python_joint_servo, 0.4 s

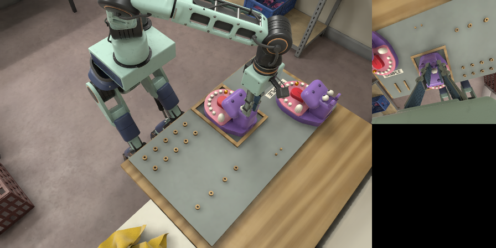R joints 36 41 69 92 -39 75 41, 528 80 162, -1 0 -100, -5 -100 0, 19. Torso joints 310. Base. Camera 741 -418 865, -38 38 -85, 70 71 0
arm.servo_j([0.629, 0.716, 1.197, 1.602, -0.678, 1.310, 0.719])
arm.gripper.move(0.019)
torso.move(0.310)
base.move(0.000, 0.000, 0.000)

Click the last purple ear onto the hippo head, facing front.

arm.servo_j([0.627, 0.717, 1.194, 1.609, -0.680, 1.302, 0.723])
arm.gripper.move(0.011)
